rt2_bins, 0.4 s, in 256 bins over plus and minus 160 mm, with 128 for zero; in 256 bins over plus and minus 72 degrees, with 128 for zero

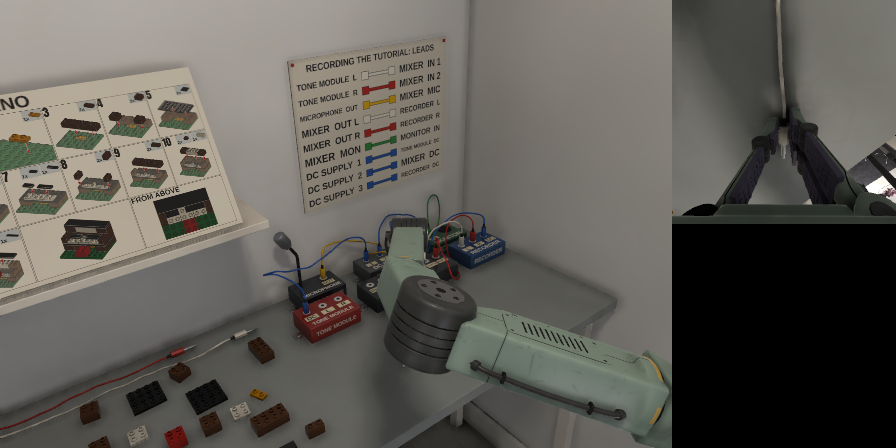R 734 -54 21, -7 9 -99, -92 -39 3, 13. Base. Camera 226 595 706, 66 -61 -43, -70 -71 -8

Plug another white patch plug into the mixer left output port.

0 129 126 172 125 129 130 240 128 128 128
